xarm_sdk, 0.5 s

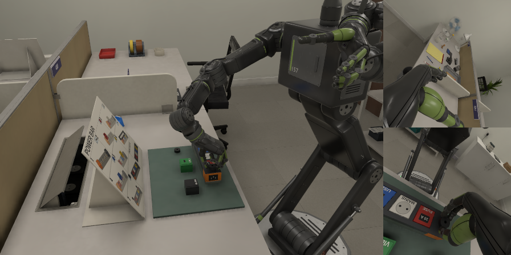R 452 -14 77, 0 -1 -100, -94 35 -1, 18, tips 16 30 124, 24 63 125, 6 63 124, -10 40 60, -21 40 54. L 421 370 557, 99 -6 -14, -1 -94 34, 96, tips 15 12 123, 21 -106 124, 4 -106 125, -13 -107 122, -28 -104 102. Base. Camera 929 848 734, -37 -81 -46, -90 43 -1
right.set_servo_cartesian([452.1, -13.5, 76.8, -179.7, -0.3, -110.6])
right.set_gripper_position(164)
right.move_thumb(15.5, 29.6, 123.6)
right.move_index(24.0, 63.1, 125.0)
right.move_middle(5.7, 63.0, 124.1)
right.move_ring(-9.7, 40.2, 60.3)
right.move_little(-20.7, 40.0, 54.3)
left.set_servo_cartesian([421.1, 369.7, 557.2, 112.1, -68.8, 65.8])
left.set_gripper_position(850)
left.move_thumb(15.0, 12.0, 123.1)
left.move_index(21.1, -105.6, 124.2)
left.move_middle(4.0, -106.2, 125.3)
left.move_ring(-12.6, -106.9, 121.5)
left.move_little(-28.1, -104.4, 102.2)
base.move(0.0, 0.0, 0.0)

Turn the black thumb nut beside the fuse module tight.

right.set_servo_cartesian([451.7, -13.0, 75.8, -179.6, 0.4, -144.3])
right.set_gripper_position(31)
right.move_thumb(16.0, 42.5, 119.7)
right.move_index(22.7, 56.3, 123.1)
right.move_middle(5.7, 58.0, 123.1)
right.move_ring(-10.6, 41.8, 55.9)
right.move_little(-21.2, 41.1, 51.6)
left.set_servo_cartesian([421.5, 369.2, 557.1, 112.0, -68.8, 65.8])
base.move(0.0, -0.2, 0.0)
